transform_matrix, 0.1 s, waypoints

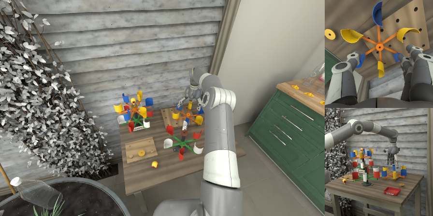R 792 -94 144, 0 0 -100, 41 91 0, 109, tips 0 -66 182, 30 83 180, 0 67 183, -30 83 180. Base. Camera 23 153 841, 74 -3 -68, -4 -100 0
matrix: -0.913 0.408 0.002 0.792 0.408 0.913 0.002 -0.094 -0.001 0.003 -1.000 0.144; gripper: 0.109; thumb: 0.000 -0.066 0.182; index: 0.030 0.083 0.180; middle: 0.000 0.067 0.183; ring: -0.030 0.083 0.180
base: 0.000 0.000 0.000

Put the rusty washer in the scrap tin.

matrix: -0.913 0.408 0.007 0.793 0.408 0.913 0.011 -0.095 -0.002 0.013 -1.000 0.144; gripper: 0.152; thumb: 0.000 -0.094 0.175; index: 0.030 0.124 0.157; middle: 0.000 0.090 0.178; ring: -0.030 0.124 0.157
